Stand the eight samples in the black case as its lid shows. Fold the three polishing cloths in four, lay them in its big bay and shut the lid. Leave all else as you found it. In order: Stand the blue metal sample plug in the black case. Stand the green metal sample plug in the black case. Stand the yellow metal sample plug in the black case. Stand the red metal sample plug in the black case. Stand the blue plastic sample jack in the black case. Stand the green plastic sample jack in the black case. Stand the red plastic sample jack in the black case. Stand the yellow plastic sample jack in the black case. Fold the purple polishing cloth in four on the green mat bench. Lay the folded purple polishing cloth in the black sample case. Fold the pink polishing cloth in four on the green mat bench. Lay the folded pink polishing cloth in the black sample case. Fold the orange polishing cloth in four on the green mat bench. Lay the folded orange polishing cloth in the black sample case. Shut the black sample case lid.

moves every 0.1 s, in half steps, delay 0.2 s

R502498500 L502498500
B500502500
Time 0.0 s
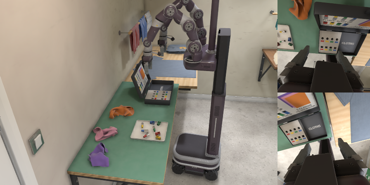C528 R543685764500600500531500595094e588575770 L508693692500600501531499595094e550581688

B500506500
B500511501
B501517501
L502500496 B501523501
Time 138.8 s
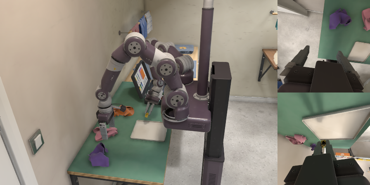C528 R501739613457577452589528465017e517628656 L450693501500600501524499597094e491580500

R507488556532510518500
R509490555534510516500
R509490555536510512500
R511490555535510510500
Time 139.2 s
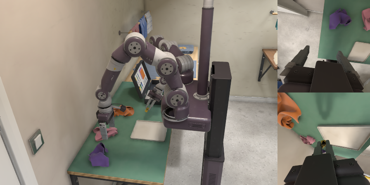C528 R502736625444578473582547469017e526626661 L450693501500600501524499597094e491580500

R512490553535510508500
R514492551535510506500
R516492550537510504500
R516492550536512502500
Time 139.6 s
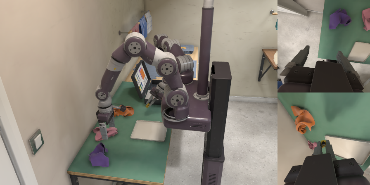C528 R504735637438579496577559477017e532625663 L450693501500600501524499597094e491580500

R518494550536512500500
R520494548536512496500
R522496546538512494500
R522496546537512492500
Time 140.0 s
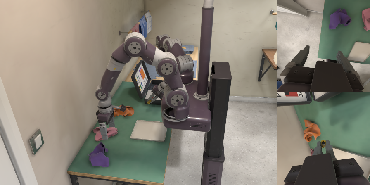C528 R508733648439576521576564487017e535627663 L450693501500600501524499597094e491580500

R522496548535512490500
R524496548533512486500
R528496547530512482500
R529496545530514480500
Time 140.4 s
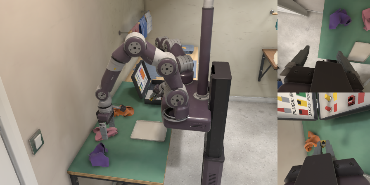C528 R512733658447572544580560496017e533631662 L450693501500600501524499597094e491580500

R529498545527514477500
R531500543525514473500
R531500543521516471500
R531500541517516470500
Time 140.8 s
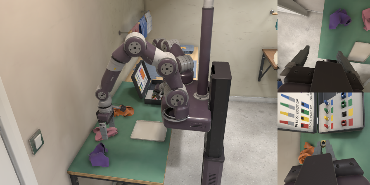C528 R518733668463569562588547499017e527632660 L450693501500600501524499597094e491580500

R533502538512516468500
R533502538510518467500
R534502536506518467500
R532502534504518467500
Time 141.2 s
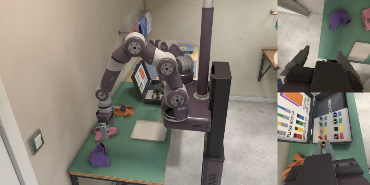C528 R525733677486568572596527493017e520631657 L450693501500600501524499597094e491580500

R531510537500518468500
R529520541499516472500
R523534544498512480500
R517546544499506490500
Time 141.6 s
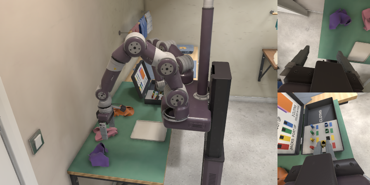C528 R532736685510567573598505482017e517630656 L450693501500600501524499597094e491580500

R512544537
R507534525500500500500
R501518512
hold
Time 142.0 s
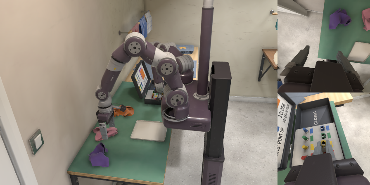C528 R535744693516567573598500479017e521638660 L450693501500600501524499597094e491580500

hold
hold
R502498498
hold
